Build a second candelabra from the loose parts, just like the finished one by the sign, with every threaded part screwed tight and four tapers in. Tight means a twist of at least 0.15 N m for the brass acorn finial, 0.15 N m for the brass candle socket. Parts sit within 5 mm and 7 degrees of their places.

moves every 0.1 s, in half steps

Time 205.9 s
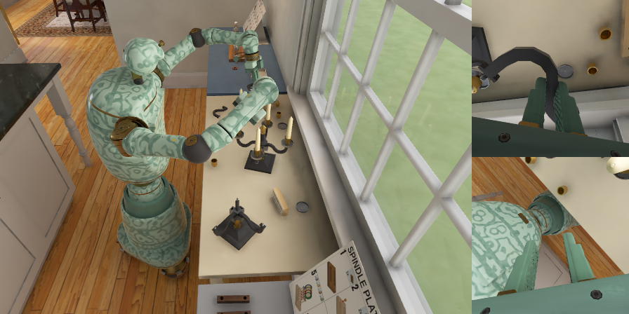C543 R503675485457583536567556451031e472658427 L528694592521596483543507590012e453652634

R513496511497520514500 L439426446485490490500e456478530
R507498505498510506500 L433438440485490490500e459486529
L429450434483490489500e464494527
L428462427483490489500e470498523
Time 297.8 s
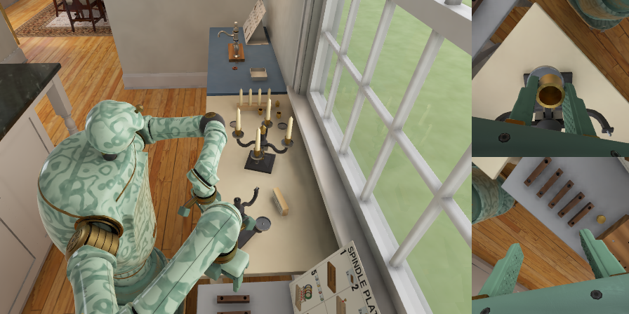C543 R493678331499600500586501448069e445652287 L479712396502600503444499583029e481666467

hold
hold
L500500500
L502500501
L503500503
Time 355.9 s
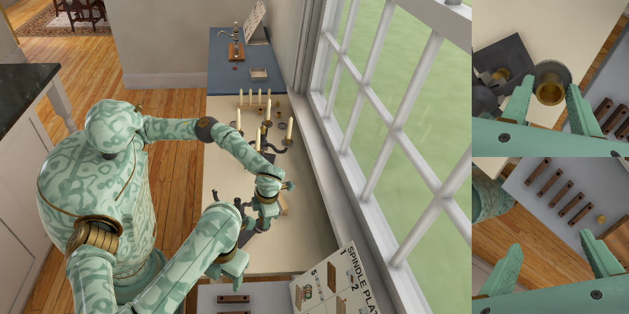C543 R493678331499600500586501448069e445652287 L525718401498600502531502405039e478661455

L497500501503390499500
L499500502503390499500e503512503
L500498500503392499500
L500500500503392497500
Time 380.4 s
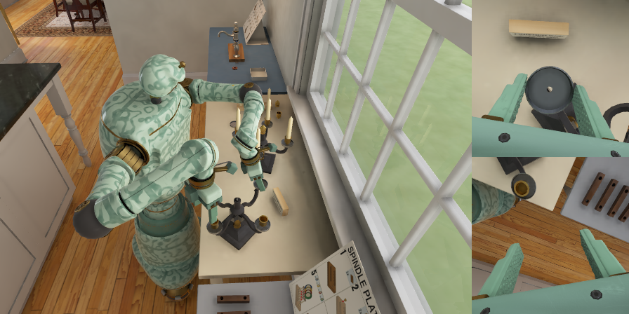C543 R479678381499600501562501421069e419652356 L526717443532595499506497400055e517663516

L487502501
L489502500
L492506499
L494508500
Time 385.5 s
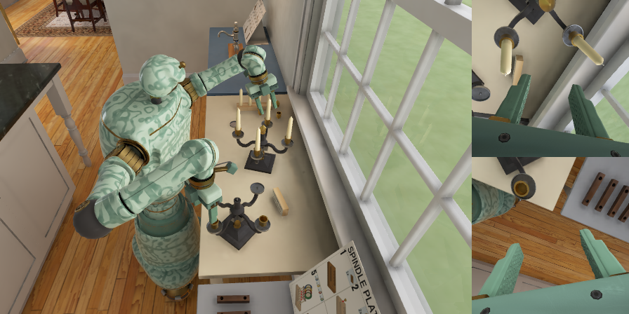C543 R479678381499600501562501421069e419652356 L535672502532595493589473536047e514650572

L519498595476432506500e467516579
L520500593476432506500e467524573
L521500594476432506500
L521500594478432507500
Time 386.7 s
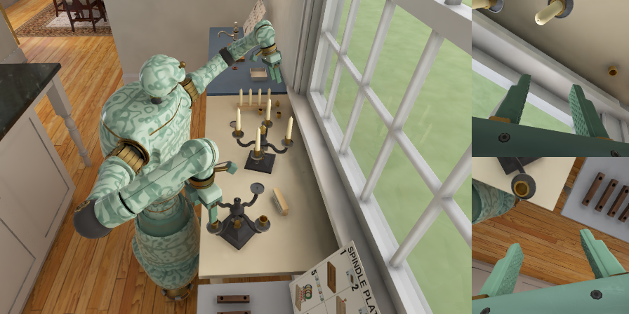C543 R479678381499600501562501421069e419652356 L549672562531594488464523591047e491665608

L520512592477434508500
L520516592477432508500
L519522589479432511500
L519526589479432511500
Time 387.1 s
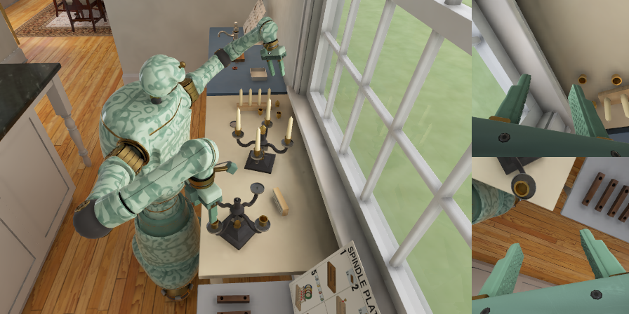C543 R479678381499600501562501421069e419652356 L553675581530595487424532557047e485669612

L519534584477432508500
L518540582477432508500
L515548577477434508500
L515554572479434509500
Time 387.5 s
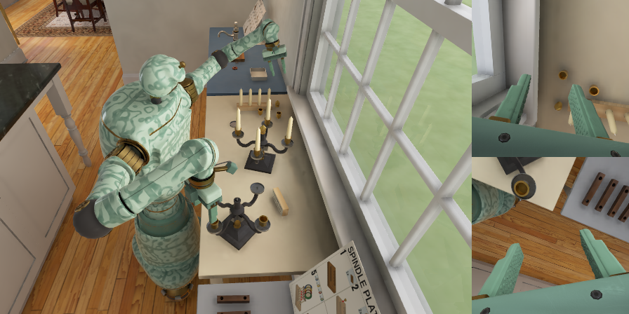C543 R479678381499600501562501421069e419652356 L558684599530594485405531508047e481672615

L513562565479432511500
L513570556477432510500
L511578545477432510500
L506584534477432510500
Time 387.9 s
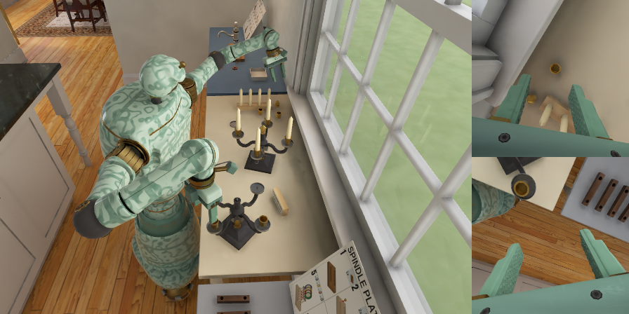C543 R479678381499600501562501421069e419652356 L561699611529594484412520456047e477674617

L502592522479434511500
L502598511479440511500
L500602504482452508500
L500604500487464506500
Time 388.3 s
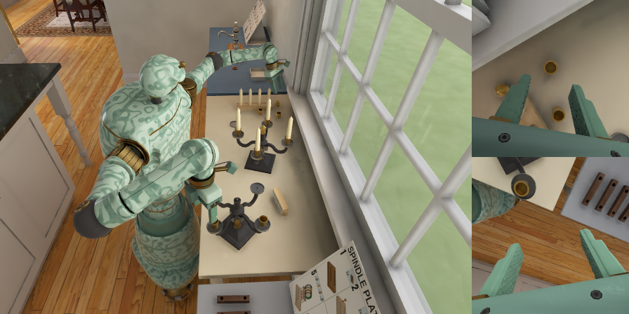C543 R479678381499600501562501421069e419652356 L561720614529594482438504421047e473676618

L498600499492478503500
L499590497
L499566497500498500500
L499540497
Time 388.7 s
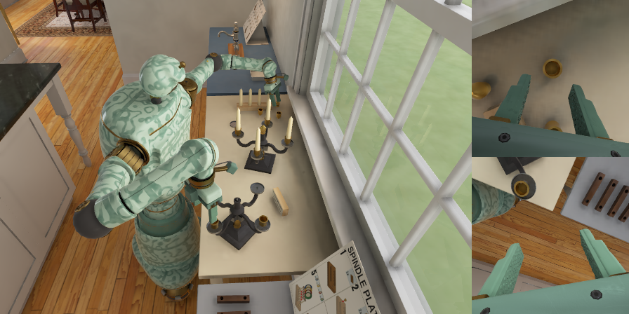C543 R479678381499600501562501421069e419652356 L561739614529594482447500415047e473677618

L498518499
hold
hold
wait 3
L499498497
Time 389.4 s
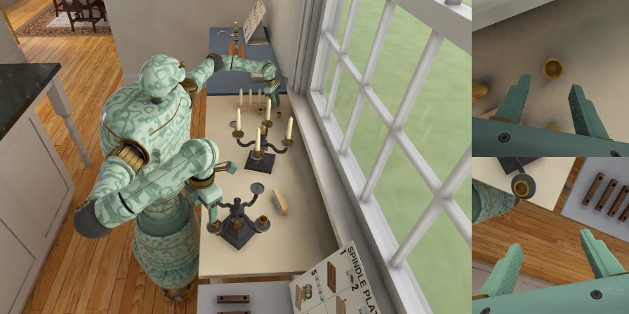C543 R479678381499600501562501421069e419652356 L561741614529594482447500415047e474678618

hold
hold
L500500500
L501502498500496500500
L501504496500492500500
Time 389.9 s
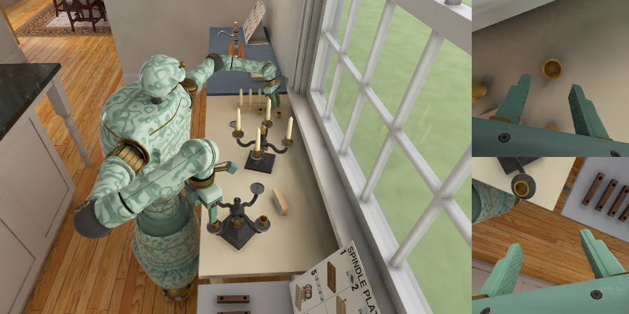C543 R479678381499600501562501421069e419652356 L561741614529594482448500415047e474678618

L502508494500484500500
L503512493500478500500
L505518493500474500500
L507524492498476499500
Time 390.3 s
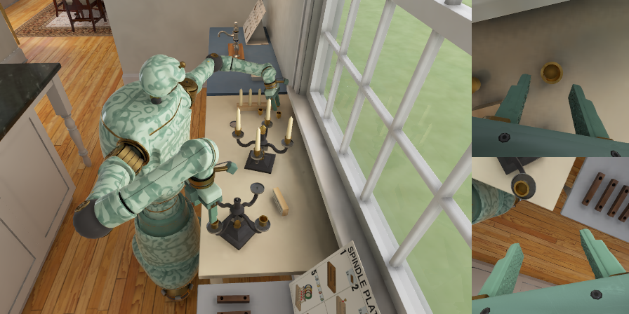C543 R479678381499600501562501421069e419652356 L562744613531594487461500408047e474678618

L510532491500482500500
L514538492500488500500
L512538496
L510534497
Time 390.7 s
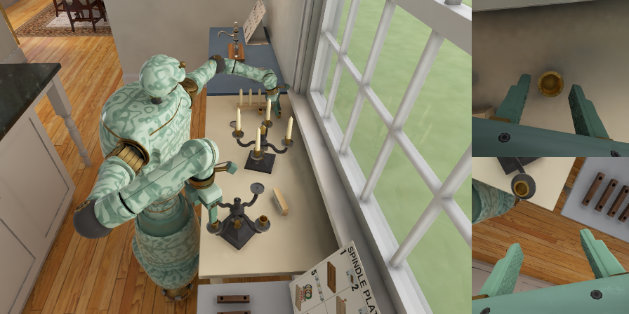C543 R479678381499600501562501421069e419652356 L565752611532594489470499405047e477680617

L507522498
L504512500
hold
L500500500
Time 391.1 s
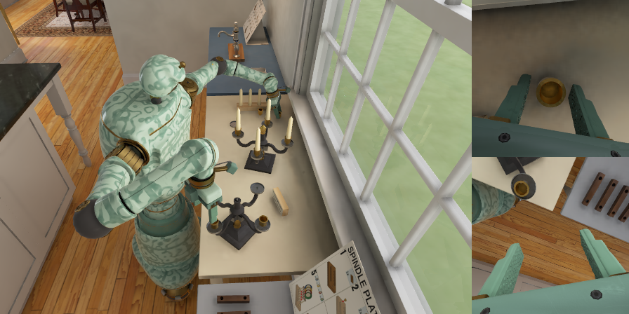C543 R479678381499600501562501421069e419652356 L566755611532594489470499405047e479681616

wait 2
L500500500500500500460
L498500499500500500460
L498498499500500500464
hold
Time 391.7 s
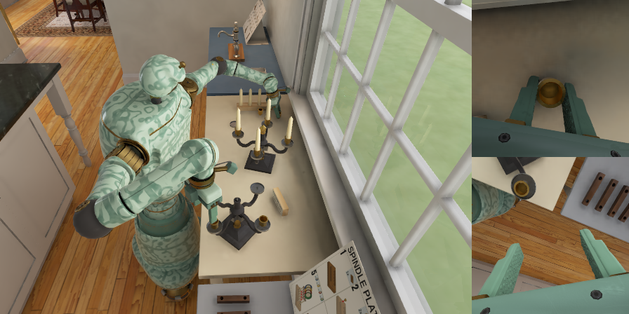C543 R479678381499600501562501421069e419652356 L566755611532594489470499405029e479681616

L500492500
L500484500
L500466500
L500442500
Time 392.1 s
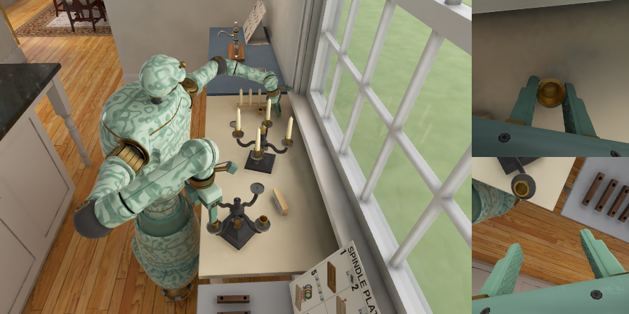C543 R479678381499600501562501421069e419652356 L566752611532594489470500405029e478680616

L498418499
L498402499
L498394499502506501500
L500390500506514502500
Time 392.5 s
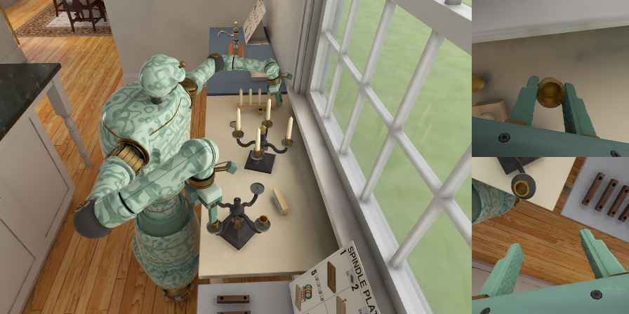C543 R479678381499600501562501421069e419652356 L566732611532594490469500405029e475677618

L501388498509522504500
L500388496514532503500
L500390489516540504500
Re500502500 L501392481517544507500e545478477
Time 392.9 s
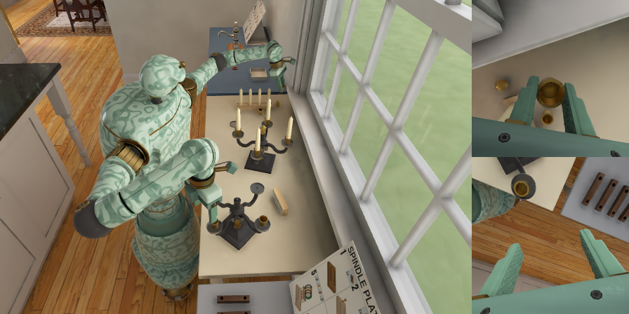C543 R479678381499600501562501421069e419652356 L566709610529595491449508414029e480676616

L502396467516546508500
L505398455517546507500
L507410438514548508500
Re502500501 L507418426514548508500e546444458
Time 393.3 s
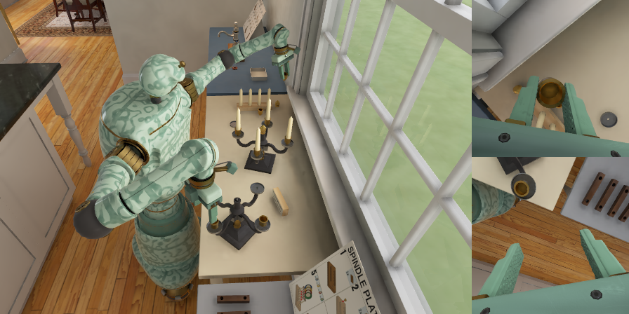C543 R479678381499600501562501421069e419652356 L567688601522597494423513438029e490668609

L507428415512548507500e536434458
L508434409512548507500e533428453
L507444404512548509500e531434448
L505454399510548508500e530438445
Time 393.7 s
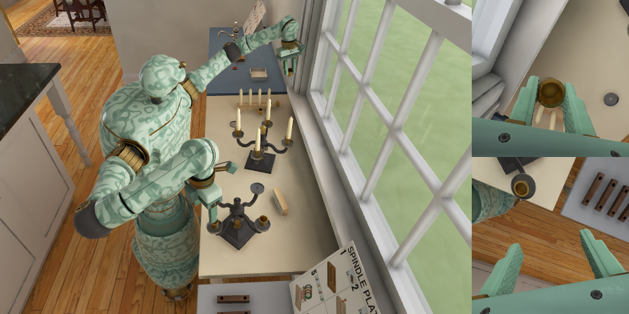C543 R479678381499600500562501421069e419652356 L568674582514599497406512469029e498654599

L504464396508548507500e529446442
L502470396508546507500e528454440
L499478392505546508500
L495484391505548508500
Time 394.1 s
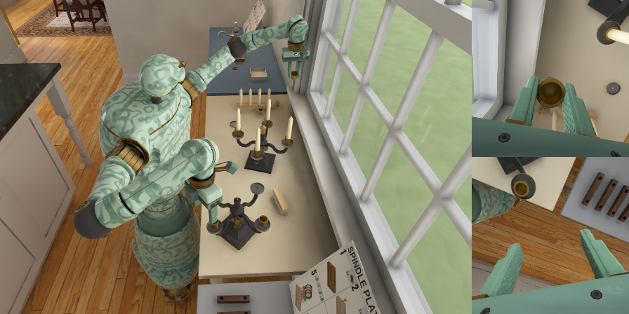C543 R479678381499600501562501421069e419652356 L568668560507600499400507504029e504644586

L491492389505548508500
L489496391505548510500
L484498391503548510500
L478498391501546509500
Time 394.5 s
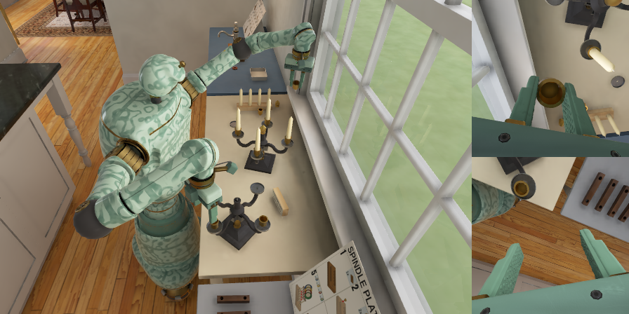C543 R479678381499600501562501421069e419652356 L566667536500600502408499540029e509639571

L473498393500546511500
L468498393500548511500
L466498395500548511500
L461498395500546511500
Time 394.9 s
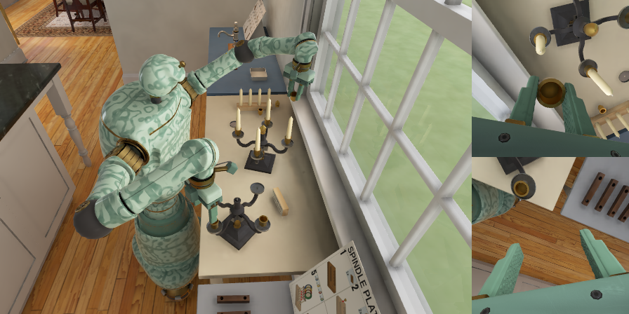C543 R479678381499600501562501421069e419652356 L559667513493600505428492569029e512636556

L456498397498546512500
L451500400498548512500
L448502403496548511500
L445504404495546513500
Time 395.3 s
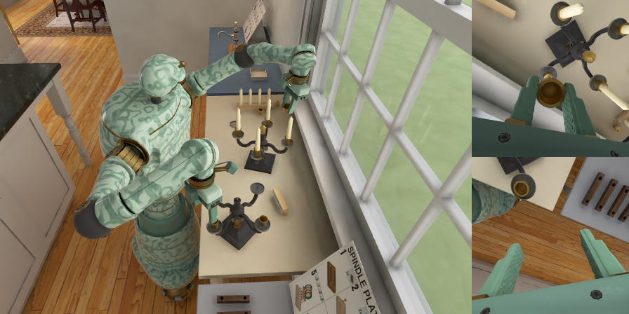C543 R479678381499600501562501421069e419652356 L549668491486599507457487589029e512635540

L442508405495546513500
L440512406493546512500
L439518408492546514500
L438524412492546514500
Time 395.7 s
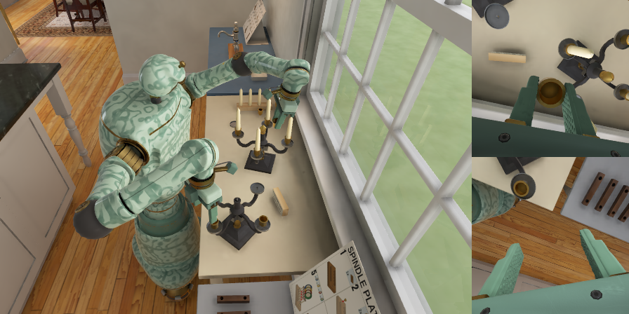C543 R479678381499600501562501421069e419652356 L537670471479597509491488599029e509636524

L437532413490546513500
L439540419490544513500
L443552426490544515500
L450566436490542513500
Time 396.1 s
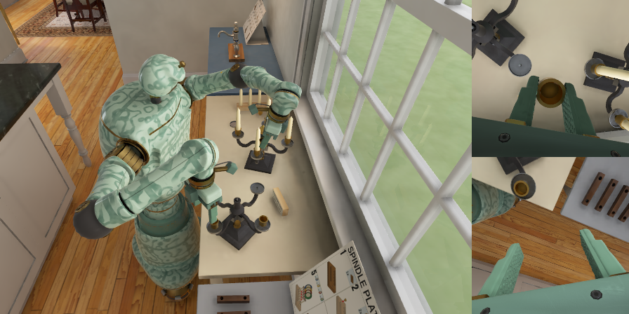C543 R479678381499600501562501421069e419652356 L524679454472595512526495597029e507642511

L461580451489536511500
L474592466492526510500e524566488
L486598482493516506500
L494598493497508503500
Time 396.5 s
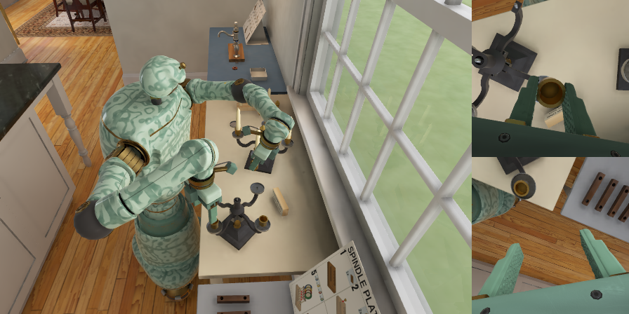C543 R479678381499600501562501421069e419653356 L517699446468594514546503589029e510655506

L498578499
L497554501
L499530502
hold
